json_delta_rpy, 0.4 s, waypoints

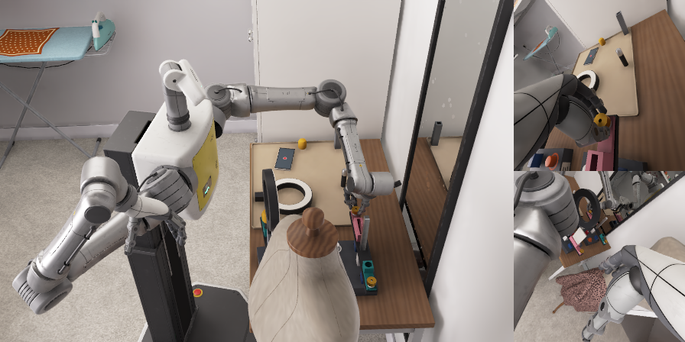R 130 -428 571, -4 -23 -97, 76 63 -17, 104, tips 9 -10 133, 25 112 135, 7 113 135, -11 113 131. L 592 197 153, 0 -2 -100, 68 -74 2, 22, tips 15 -31 134, 25 -69 135, 7 -70 135, -11 -46 61. Base. Camera 588 -1190 1515, -19 73 -65, 98 22 -4

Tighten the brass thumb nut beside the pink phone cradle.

{"right": {"position": {"x": -0.2, "y": 0.6, "z": -1.0}, "thumb": {"thumb_x": 0.0, "thumb_y": 0.1, "thumb_z": 0.0}, "index": {"index_x": 0.0, "index_y": -0.1, "index_z": 0.0}, "middle": {"middle_x": 0.0, "middle_y": -0.1, "middle_z": 0.0}, "ring": {"ring_x": 0.0, "ring_y": -0.1, "ring_z": 0.0}}, "left": {"position": {"x": -0.6, "y": -0.9, "z": -1.1}, "rotation": {"roll": 0.7, "pitch": -0.6, "yaw": -18.4}, "grip": 0.07, "thumb": {"thumb_x": 0.7, "thumb_y": -9.7, "thumb_z": -2.7}, "index": {"index_x": -0.7, "index_y": 4.4, "index_z": -1.3}, "middle": {"middle_x": -0.1, "middle_y": 5.6, "middle_z": -1.9}, "ring": {"ring_x": -0.4, "ring_y": -0.8, "ring_z": -0.3}}}
